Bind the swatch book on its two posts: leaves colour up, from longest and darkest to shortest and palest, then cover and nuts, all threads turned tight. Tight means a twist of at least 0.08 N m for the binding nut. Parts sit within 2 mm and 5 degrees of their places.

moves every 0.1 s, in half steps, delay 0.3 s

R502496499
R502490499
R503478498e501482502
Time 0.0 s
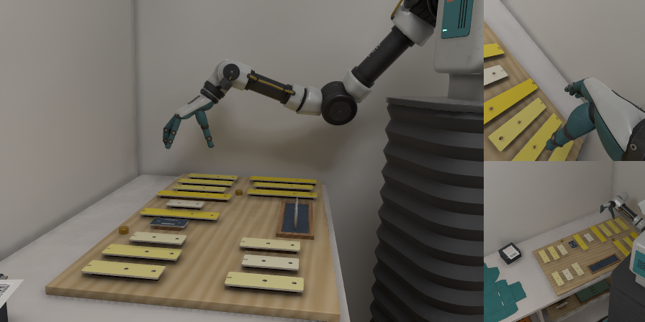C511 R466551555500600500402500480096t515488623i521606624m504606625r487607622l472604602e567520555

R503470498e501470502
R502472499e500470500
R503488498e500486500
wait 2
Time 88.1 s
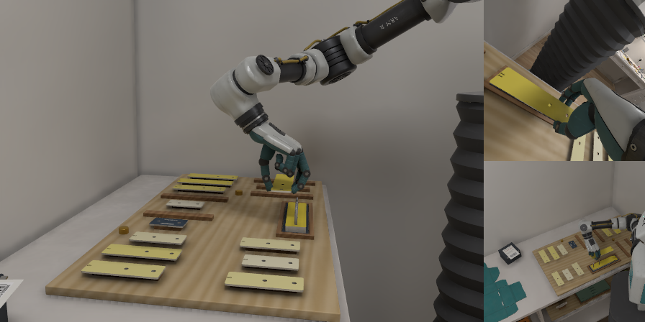C511 R524559477502600500599498486036t515520624i524571625m506571625r490542556l478542551e556492526

R522496494
R543498492
R559498487
R566498486
R556500489
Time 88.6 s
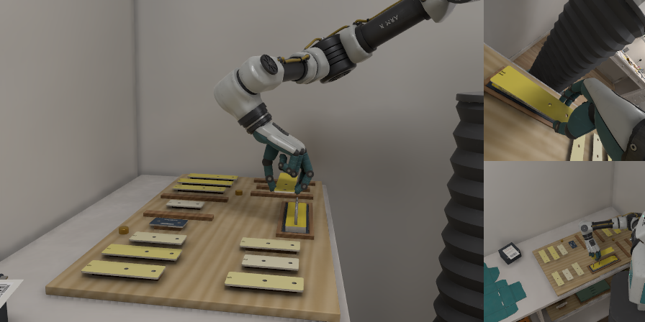C511 R527559476502600500599498486036t516520625i524571625m506571626r490543556l478542551e557491527

R539502492
R524500494
R513498495
R507498496
R503498498
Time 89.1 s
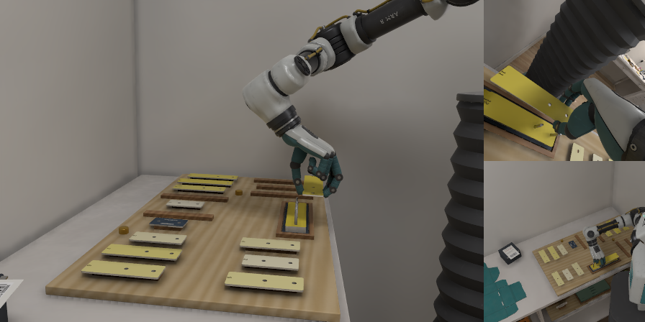C511 R541560474502600500599498486036t516520625i524571625m506571626r490543556l478542551e557484533

hold
hold
hold
R482500496503500501500t501525493i498488497
R464504493504498500500
R458508491504498500500
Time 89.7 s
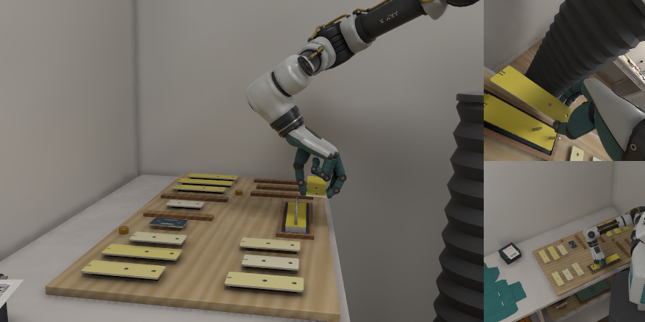C511 R542560474502600500599498486036t516520625i524571625m506571626r490543556l478542551e557483534

R464508493504498500500
R476508495
R488510495
R496508497
R502508499
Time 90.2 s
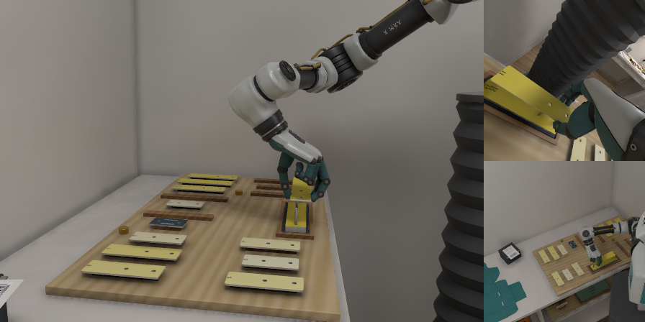C511 R533562472503600502599498487036t515520624i523571625m506571626r490543556l478542551e560497527

R502504499
R502502499
hold
hold
hold
